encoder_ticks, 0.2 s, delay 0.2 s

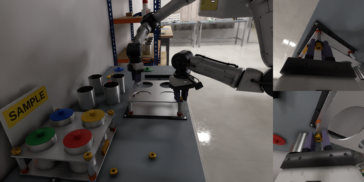R joints 59 23 -98 92 59 -73 -132, 444 -63 98, 0 0 -100, -46 89 0, 23. L joints -15 27 -26 128 16 -101 142, 244 206 100, 0 0 -100, 97 26 0, 23. Torso joints 536. Base. Camera 421 908 471, 3 -91 -42, -100 0 -5
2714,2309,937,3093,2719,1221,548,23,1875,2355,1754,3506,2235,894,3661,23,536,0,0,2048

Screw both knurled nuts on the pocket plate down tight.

2667,2311,1002,3090,2686,1180,876,0,1939,2444,1654,3503,2299,936,3429,0,537,0,0,2048
